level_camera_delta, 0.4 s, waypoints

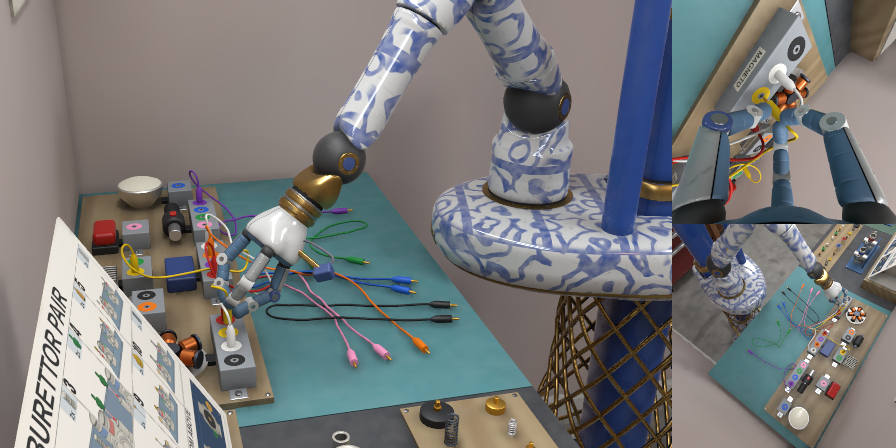R -147 561 999, -61 72 -33, -64 -70 -33, 11, tips 0 -25 147, 8 -1 140, -7 -1 140. Base. Camera 1476, 0 41 91, 100 -1 0

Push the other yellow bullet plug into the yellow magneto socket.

R500508501500500500505i482498488m518498488 B500500500
